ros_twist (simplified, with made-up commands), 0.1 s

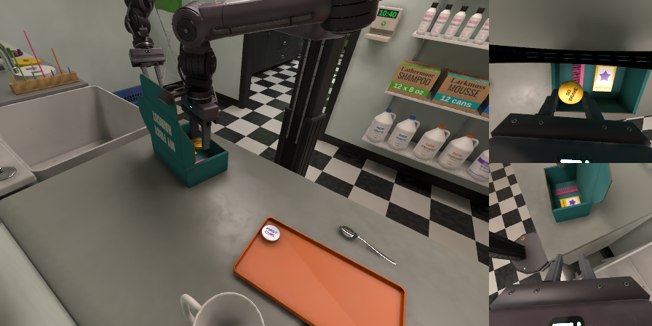R 477 -294 150, 9 57 -82, 99 -15 0, 30. L 520 61 115, 0 0 -100, -5 -100 0, 46. Base. Camera 817 527 475, -57 -54 -62, -74 67 9

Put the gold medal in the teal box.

right_twist: {linear: {x: 0.001, y: -0.005, z: -0.001}, angular: {x: 0.00, y: 0.00, z: 0.00}}
right_gripper: {position: 0.030}
left_twist: {linear: {x: -0.001, y: -0.046, z: -0.005}, angular: {x: 0.02, y: -0.06, z: 0.04}}
left_gripper: {position: 0.038}
cmd_vel: {linear: {x: 0.000, y: 0.000}, angular: {z: 0.00}}
